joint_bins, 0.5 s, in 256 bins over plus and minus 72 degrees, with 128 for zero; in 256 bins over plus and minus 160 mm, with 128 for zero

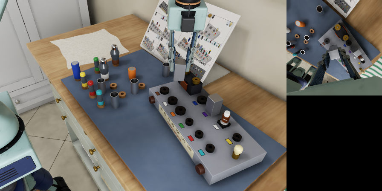R joints -4 30 -21 84 11 68 -72, 558 -102 205, 0 1 -100, 79 -61 0, 33. Torso joints 417. Base. Camera 117 -523 600, 44 61 -66, 81 -59 0

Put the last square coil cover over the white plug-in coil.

155 144 135 97 128 142 82 0 128 128 128 128
